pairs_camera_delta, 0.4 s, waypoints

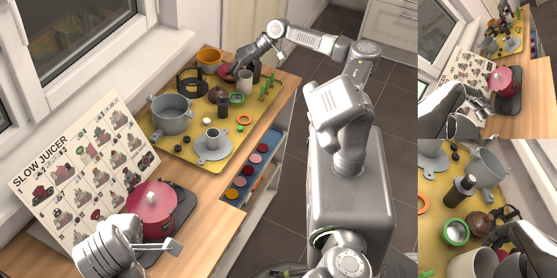R 134 -237 1674, -4 57 82, -97 18 -17, 56, tips 15 9 125, 24 80 126, 6 79 125, -10 40 66, -21 39 60. L -148 224 883, 0 67 74, 7 74 -67, 30, tips 15 -25 124, 24 -69 125, 6 -69 125, -10 -40 66, -21 -39 60. Base. Camera 1957, 0 -68 -74

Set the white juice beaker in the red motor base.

R: position x=+0 y=-1 z=-1 grip=-17 thumb thumb_x=+0 thumb_y=+4 thumb_z=+0 index index_x=+0 index_y=-4 index_z=+0 middle middle_x=+0 middle_y=-4 middle_z=+0 ring ring_x=+0 ring_y=+0 ring_z=+0 little little_x=+0 little_y=+0 little_z=+0 | L: position x=+0 y=+0 z=+0 grip=+1 thumb thumb_x=+0 thumb_y=+0 thumb_z=+0 index index_x=+0 index_y=+0 index_z=+0 middle middle_x=+1 middle_y=+0 middle_z=+0 ring ring_x=+0 ring_y=+0 ring_z=+1 little little_x=+0 little_y=+0 little_z=+0 | base forward=+0 left=+0 turn_left=+0.0
